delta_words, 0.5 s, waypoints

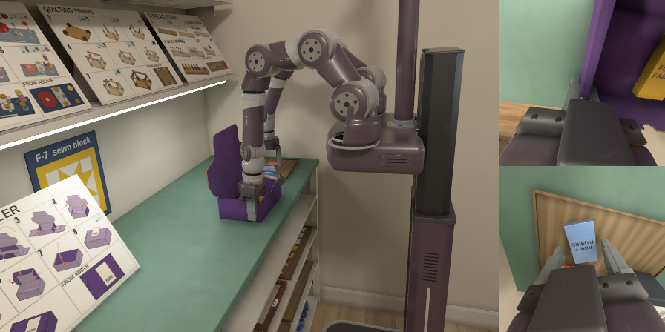R 50 519 1594, 1 100 0, -100 1 -7, 73. L -28 538 1129, -7 100 3, 36 0 93, 13. Base. Camera 561, -2 31 95, 100 8 0

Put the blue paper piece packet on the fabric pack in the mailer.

R left 2 down 18 away 1 tipaway 0 L down 1 close 13
